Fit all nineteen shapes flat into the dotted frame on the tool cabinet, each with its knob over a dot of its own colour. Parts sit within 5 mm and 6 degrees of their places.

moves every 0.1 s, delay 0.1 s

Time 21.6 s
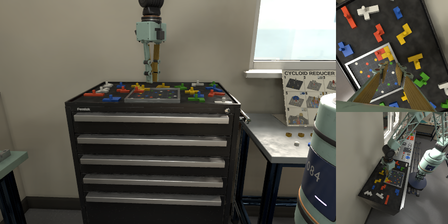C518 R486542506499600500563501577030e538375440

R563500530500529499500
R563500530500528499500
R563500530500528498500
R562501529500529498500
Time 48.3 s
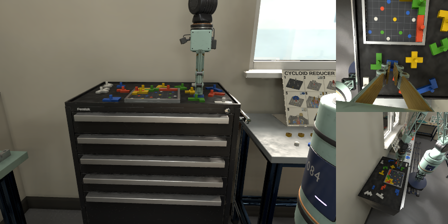C518 R536551480500600500516500599011e562360436

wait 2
R500489500
R499478500
R494473503500499500500
R486478508
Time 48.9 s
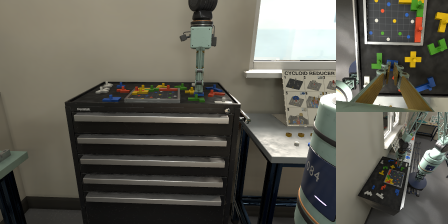C518 R535547480500600500516500599011e563358433

R474486516499498499500
R464492522499497500500
R456498526500496500500
R455502526500496501500
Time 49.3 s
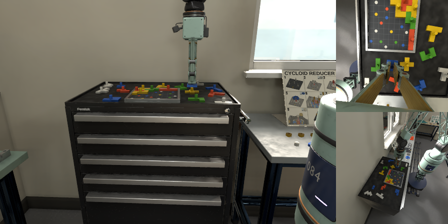C518 R526540486501600500514500599011e561357431

R461504523501497501500
R470505518501498502500
R481504511
R490503507502499502500
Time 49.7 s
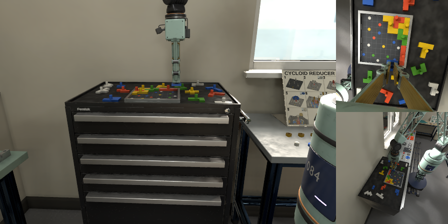C518 R510541495502600498509501600011e552365436

R497502503
hold
hold
R500506500
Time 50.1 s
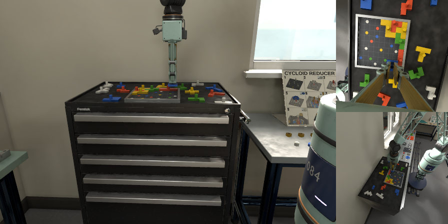C518 R507542497500600500508500600011e551365437

R499513500
R499516500
R500514500
R501509500
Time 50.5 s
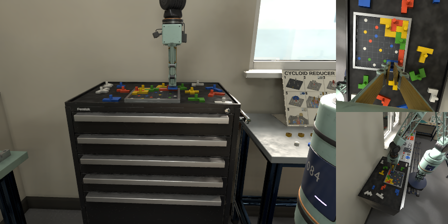C518 R507546497501600500508500600011e549368439

R501507500
R502504501
hold
R501501501
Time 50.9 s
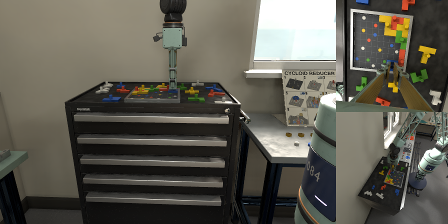C518 R508549497500600500508500600011e548369440

hold
hold
R500500500500500500510
hold
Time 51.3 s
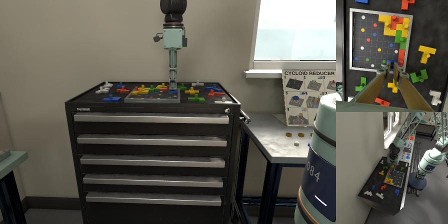C518 R508549497500600500508500600011e548369441

hold
hold
hold
hold
R500491500
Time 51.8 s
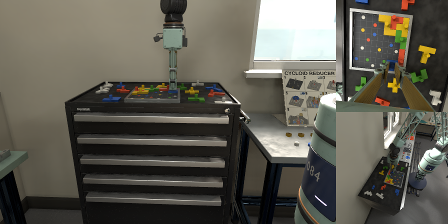C518 R508549497500600500508500600022e548369441

R501482499500500500508
R507481494
R514489488500499499500
R525495477500497499500
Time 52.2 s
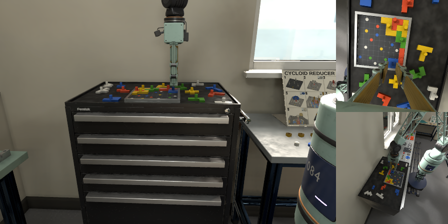C518 R510544496500600500508500600029e551366437

R534495467499496499500
R544496459499496498500
R548499456499496498500
R549500453499496497500
